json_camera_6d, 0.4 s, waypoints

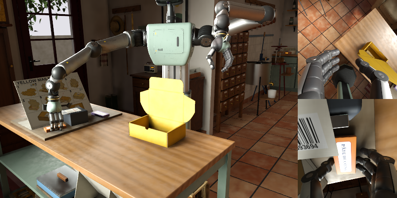R -530 154 1366, -4 98 18, 61 16 -78, 53, tips 0 -42 145, 23 41 146, 0 29 147, -23 29 147. L 341 -155 1186, -11 98 -15, -99 -12 -5, 40, tips 0 30 145, 23 -28 147, 0 -28 146, -23 -28 146. Base. Camera 510, -3 -97 -25
{"right": {"position": [-0.530, 0.154, 1.366], "rotation": [0.794, -0.075, 0.603, 0.606, 0.164, -0.778], "gripper": 0.053, "thumb": [0.000, -0.042, 0.145], "index": [0.023, 0.041, 0.146], "middle": [0.000, 0.029, 0.147], "ring": [-0.023, 0.029, 0.147]}, "left": {"position": [0.341, -0.155, 1.186], "rotation": [0.062, -0.145, -0.988, -0.992, -0.117, -0.045], "gripper": 0.040, "thumb": [0.000, 0.030, 0.145], "index": [0.023, -0.028, 0.147], "middle": [0.000, -0.028, 0.146], "ring": [-0.023, -0.028, 0.146]}, "base": [0.000, 0.000, 0.000]}

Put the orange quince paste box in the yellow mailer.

{"right": {"position": [-0.537, 0.144, 1.361], "rotation": [0.793, -0.073, 0.605, 0.607, 0.172, -0.776], "gripper": 0.035, "thumb": [0.000, -0.022, 0.142], "index": [0.023, 0.030, 0.146], "middle": [0.000, 0.017, 0.144], "ring": [-0.023, 0.017, 0.144]}, "left": {"position": [0.340, -0.155, 1.186], "rotation": [0.062, -0.145, -0.988, -0.992, -0.117, -0.045], "gripper": 0.040, "thumb": [0.000, 0.030, 0.145], "index": [0.023, -0.028, 0.146], "middle": [0.000, -0.028, 0.146], "ring": [-0.023, -0.028, 0.146]}, "base": [0.000, 0.000, 0.000]}
